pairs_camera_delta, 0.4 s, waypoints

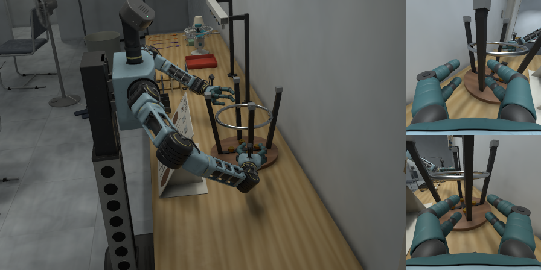R 191 57 1782, 18 -46 87, 98 4 -18, 45, tips 18 -31 131, 19 31 131, -19 31 131, -19 -31 131. L 117 -173 2172, 63 32 -71, -77 33 -54, 46, tips 19 31 131, 19 -31 131, -19 -31 131, -19 31 131. Base. Camera 1025, -5 -89 -46

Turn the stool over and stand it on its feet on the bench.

R: position x=+8 y=+18 z=+78 rotation rx=-1.1 ry=-14.7 rz=-7.8 grip=+1 thumb thumb_x=+0 thumb_y=+0 thumb_z=+0 index index_x=+0 index_y=+0 index_z=+0 middle middle_x=+0 middle_y=+0 middle_z=+0 ring ring_x=+0 ring_y=+0 ring_z=+0 | L: position x=+35 y=+83 z=-7 rotation rx=+1.4 ry=+23.5 rz=+12.3 grip=-1 index index_x=+0 index_y=+0 index_z=+0 middle middle_x=+0 middle_y=+0 middle_z=+0 ring ring_x=+0 ring_y=+0 ring_z=+0 | base forward=+0 left=+0 turn_left=+0.0
